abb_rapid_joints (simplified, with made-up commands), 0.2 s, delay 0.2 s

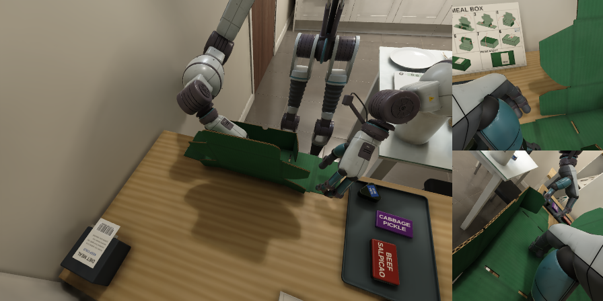R joints 26 30 -17 95 66 -80 -74, 627 -210 859, 24 1 -97, 2 100 1, 119, tips 21 -14 150, 30 132 153, 6 130 155. L joints 62 50 -85 109 25 -45 96, 637 89 892, 6 -45 -89, -99 -11 -1, 60, tips 21 -17 153, 29 -98 155, 6 -98 155. Torso joints 569. Base. Camera 1033 13 1500, -52 -32 -79, -37 92 -13
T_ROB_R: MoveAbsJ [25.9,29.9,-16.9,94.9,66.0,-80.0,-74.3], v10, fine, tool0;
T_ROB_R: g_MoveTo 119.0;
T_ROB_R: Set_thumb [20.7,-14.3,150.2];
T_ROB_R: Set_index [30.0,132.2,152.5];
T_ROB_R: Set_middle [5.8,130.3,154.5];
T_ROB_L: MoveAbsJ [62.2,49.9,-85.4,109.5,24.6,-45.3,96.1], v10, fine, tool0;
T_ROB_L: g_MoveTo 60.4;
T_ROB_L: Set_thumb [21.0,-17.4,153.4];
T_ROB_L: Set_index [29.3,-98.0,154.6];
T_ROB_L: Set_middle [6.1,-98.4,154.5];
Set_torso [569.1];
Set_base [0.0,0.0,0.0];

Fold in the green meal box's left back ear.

T_ROB_R: MoveAbsJ [25.7,29.5,-16.6,93.4,67.0,-79.4,-75.7], v60, fine, tool0;
T_ROB_R: g_MoveTo 110.5;
T_ROB_R: Set_thumb [26.3,-9.0,151.4];
T_ROB_R: Set_index [30.8,136.2,150.5];
T_ROB_R: Set_middle [7.0,131.1,154.5];
T_ROB_L: MoveAbsJ [72.6,44.6,-96.5,88.6,51.7,-15.3,78.9], v500, fine, tool0;
T_ROB_L: Set_thumb [20.9,-17.4,153.4];
T_ROB_L: Set_middle [6.1,-98.8,154.5];
Set_torso [567.6];
